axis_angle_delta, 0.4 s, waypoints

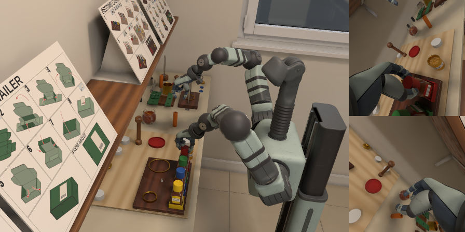R 451 -277 231, 0 1 -100, 99 -13 0, 15, tips 13 20 104, 13 58 105, 5 37 62, -8 34 55. L 392 -41 119, 1 0 -100, -85 53 -1, 27, tips 13 -19 105, 20 -58 105, 5 -59 105, -8 -34 51. Base. Camera 321 1165 977, 9 -86 -51, -99 -14 6

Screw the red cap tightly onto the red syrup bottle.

right position: 0.1 0.1 0.0; gripper: 1.5; thumb: 0.0 0.0 0.0; index: 0.0 0.0 0.0; middle: 0.0 0.0 0.0; ring: 0.0 0.0 0.0
left position: 0.0 0.0 -0.2; rotation: -0.01 0.00 -1.00 41.4; gripper: 1.2; thumb: 0.0 -1.7 -0.5; index: -0.1 0.9 -0.2; middle: 0.0 0.8 -0.3; ring: 0.0 0.0 -0.2
base: 0.0 0.0 0.0
